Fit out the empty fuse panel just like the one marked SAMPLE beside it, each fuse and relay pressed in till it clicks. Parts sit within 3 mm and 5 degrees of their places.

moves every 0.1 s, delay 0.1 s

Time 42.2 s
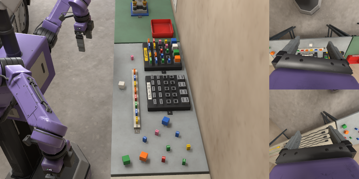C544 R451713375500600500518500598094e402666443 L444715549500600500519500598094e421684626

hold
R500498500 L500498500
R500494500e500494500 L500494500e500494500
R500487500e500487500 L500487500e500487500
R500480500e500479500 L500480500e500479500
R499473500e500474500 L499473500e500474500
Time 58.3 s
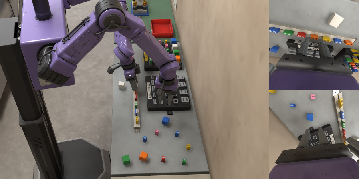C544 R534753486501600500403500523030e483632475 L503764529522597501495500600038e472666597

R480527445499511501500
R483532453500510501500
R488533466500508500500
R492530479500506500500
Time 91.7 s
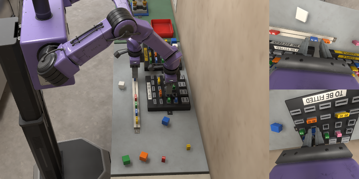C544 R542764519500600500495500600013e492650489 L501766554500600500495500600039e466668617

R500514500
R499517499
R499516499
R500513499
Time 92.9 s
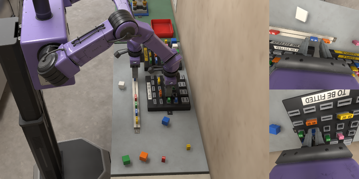C544 R542767520500600500495500600013e492652490 L502766554500600500495500600039e466668617

L499520499
R500499500 L500517500
R501491500 L501512500
R499480498 L500506500500500500461
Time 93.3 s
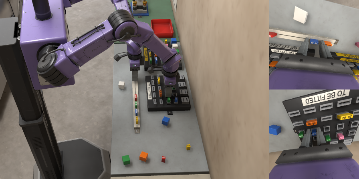C544 R542767519500600500495500600021e492651490 L501772553500600500495500600039e468672616

R492467491 L500503500
R482461482
R469467469
R460479460500499501518
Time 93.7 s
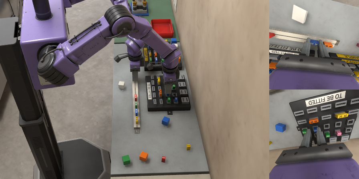C544 R539757516500600500495500600021e487641486 L502773553500600500495500600028e468672615

R454493453
R451503451 L499500500
R451511450 L500493500
R451517452 L501484499
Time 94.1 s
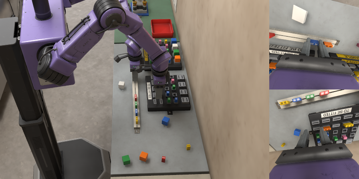C544 R525755501500600500495500600039e481631478 L501773553500600500495500600028e468672616

R453521454 L509471495
R456523457 L518464490
R465524465 L532466482
R475522475 L543473476
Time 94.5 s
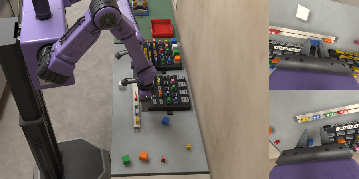C544 R510761487500600500495500600039e480629473 L505764552500600500495500600028e468667614

R486516485 L548485473
R494508493 L548494473
L538504479
L526510486
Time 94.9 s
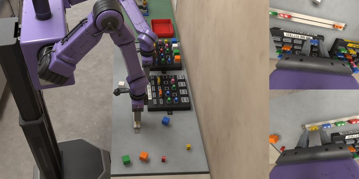C544 R505766482500600500495500600039e482631472 L518759544499600500495500600028e471669605

L514510493
hold
L502502499
hold
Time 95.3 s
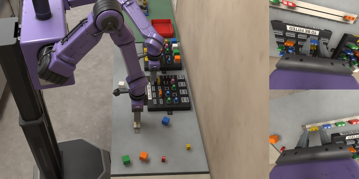C544 R505766482500600500495500600039e482631473 L525762541500600500495500600028e474673598

hold
L499501499
L500503499
L500508499
L500512500
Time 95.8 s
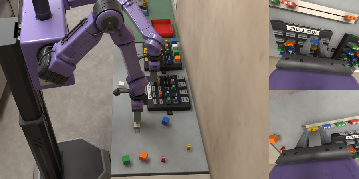C544 R505766482500600500495500600039e482631473 L525763540500600500495500600028e474674598

L499515500
L499516500
L499520500
L499522500
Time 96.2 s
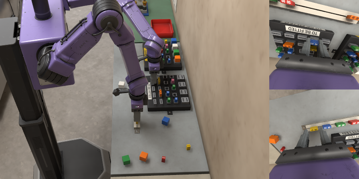C544 R505766482500600500495500600039e482631473 L525765540501600500495500600028e474675598

L499522500
L499520500
L499510500
L499501500
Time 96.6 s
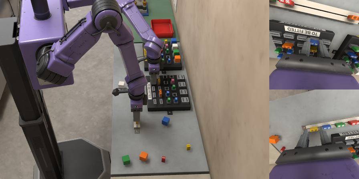C544 R505766482500600500495500600039e482631473 L525766540501600500495500600028e474676597

L499499500
hold
hold
hold
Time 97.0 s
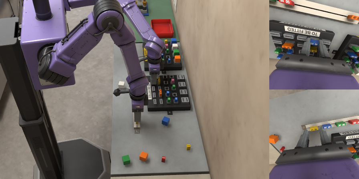C544 R505766482499600500495500600039e482631473 L525766540500600500495500600028e474676598

hold
hold
R499509500 L499500500500500501510
R499516500 L499500500500500501507
R498520499
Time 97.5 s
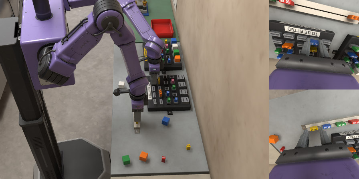C544 R505767482500600500495500600039e484633473 L525766540500600500495500600036e474676598

R499518499 L500499500500500500500
R500512500 L501491501
R500507500500501499461 L499479502
L495466512500497500500
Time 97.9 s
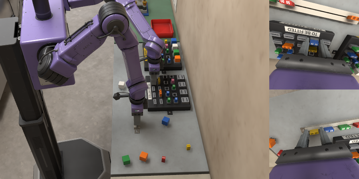C544 R505773481499600500495500600034e487636475 L525765540500600500495500600035e474674598

R499502500500500500500 L488459524500494500500
L481466541500491500500
L475477554500490500495
L472491562500490501500
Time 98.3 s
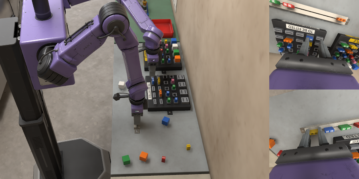C544 R505773481500600500495500600028e487636475 L521753549500600500489500599035e469665610

R500500500 L470500565500489501500
R499493500 L470508565500489501500
R500483501 L469514565501489501500
R503469506 L469518565501489501500
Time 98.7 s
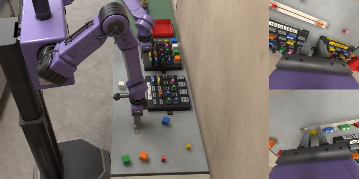C544 R505773481500600500495500600028e487636475 L513752566500600499479501598030e461663624

R507459513 L469521563500489501500
R513457525 L471525561500489500500
R520462536e480483504 L473528556500490500500
R526472546 L479528545501492500500
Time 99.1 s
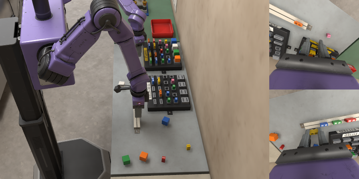C544 R507762485500600500495500600028e479628473 L503759587500600499467501594030e449664638

R530481552 L485526531500494501500
R532491554 L492518517
R532500555
R530509552 L499503503501499500500
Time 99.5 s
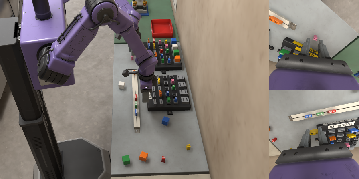C544 R517754503499600499495501600028e478629481 L497767599500600499459501591030e441668645

R526516548
R519521535
R512522522
R506517510
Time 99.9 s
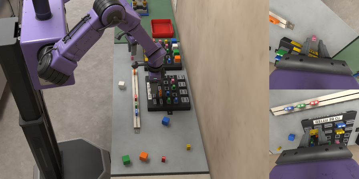C544 R525759517499600499495501600028e483638489 L497768600500600500459500591030e441668645

hold
hold
hold
hold
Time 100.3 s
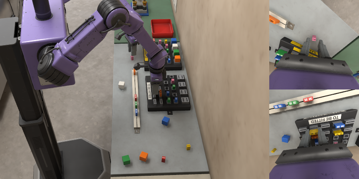C544 R526762519500600500495500600028e484640490 L497768600500600500459500591030e442668645

R499501500
R499503500
R499508499
R499512499
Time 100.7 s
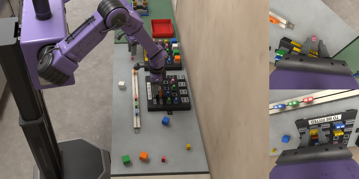C544 R526763519499600500495500600028e485640490 L497768600500600500459500591030e442668645

R499515500
R499515500
R499518500
R499520500
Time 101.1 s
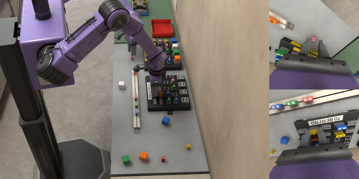C544 R526765519500600500495500600028e486642491 L496768600500600500459500591030e442668645

R499520500
R499515499
R499507499
R499500499
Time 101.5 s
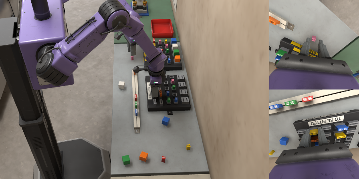C544 R526766519501600500495500600028e486643492 L496768600500600500459500591030e442668645

R499498500
hold
hold
R499498500
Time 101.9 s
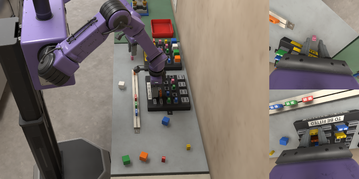C544 R526766519500600500495500600028e486642491 L497768600500600500459500591030e441668645

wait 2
R499499500500500500510
R499500500500500500507
hold
R499499500
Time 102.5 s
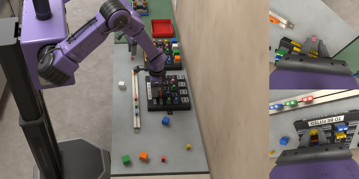C544 R526766519500600500495500600028e486642492 L497768600500600500459500591030e441668645

R500491500
R500480499
R496465495
R491456489
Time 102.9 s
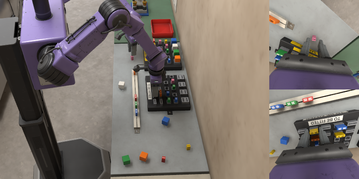C544 R526763519500600500495500600035e484639490 L497768600500600500459500591030e442668645

R479461476
R470475464500500500504
R463496456
R461514454
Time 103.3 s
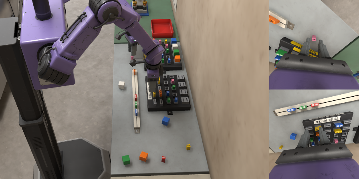C544 R519751511500600500495500600039e476628483 L497768600500600500459500591030e442668645

R463528457
R467535462
R476535472 L500500500
R484530481
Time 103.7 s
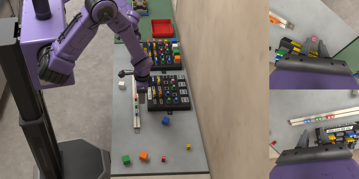C544 R508760497500600500495500600039e478629480 L497768600500600500459500591030e442668645

R492520490
hold
R498504498
hold
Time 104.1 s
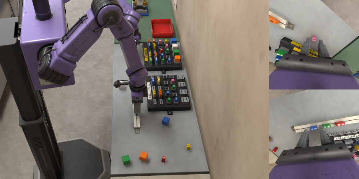C544 R505766494500600500495500600039e481632481 L497768600500600500459500591030e441668645

hold
hold
R500508500
R500516500
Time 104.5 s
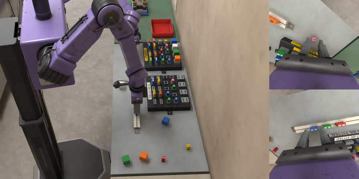C544 R505767494500600500495500600039e481632481 L497768600500600500459500591030e442668645

R499520499
R499517499
R500511500
R500506500
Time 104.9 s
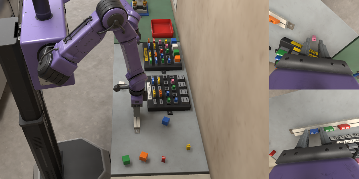C544 R504772493500600500495500600039e485636483 L497768600500600500459500591030e441668645

hold
hold
hold
R500500500500500500461
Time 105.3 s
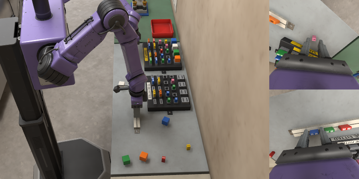C544 R504773493500600500495500600039e485637483 L497768600500600500459500591030e442668645

hold
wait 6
R500496500
R500488500
R503476502
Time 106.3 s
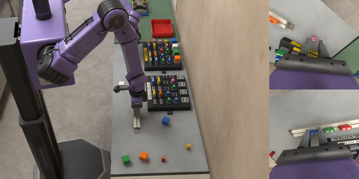C544 R504773493500600500495500600028e485637483 L497768600500600500459500591030e442668645

R507464504
R518459509
R531461515e488484486
R543471521
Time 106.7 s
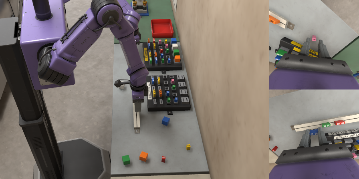C544 R507762495500600500495500600028e478629479 L497768600500600500459500591030e442668645

R551483525
R554496526
R552506526
R544513522
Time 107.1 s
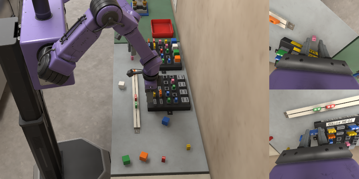C544 R523756503499600500495500600028e483634480 L497768600500600500459500591030e442668645

R531517516
R518516509
hold
hold
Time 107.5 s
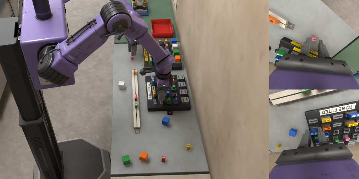C544 R533761508499600500495500600028e488641483 L497768600500600500459500591030e442668645

hold
hold
R500502500
R499504499
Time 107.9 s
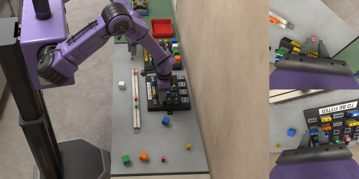C544 R534762508500600500495500600028e488641483 L497768600500600500459500591030e442668645

R499508499
R499512499
R500515500
R500516500
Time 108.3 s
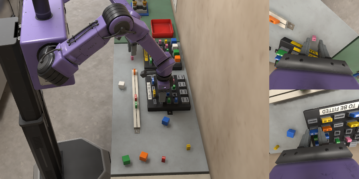C544 R534764508500600500495500600028e489642483 L497768600500600500459500591030e442668645

R500518500
R500520500
R500520500
R500516500
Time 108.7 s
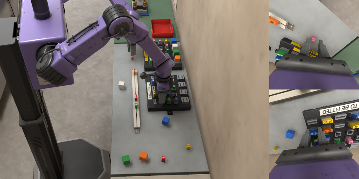C544 R534766508501600500495500600028e490644484 L496767600500600500459500591030e442668645

R500507499
R500500499
R500498499
hold
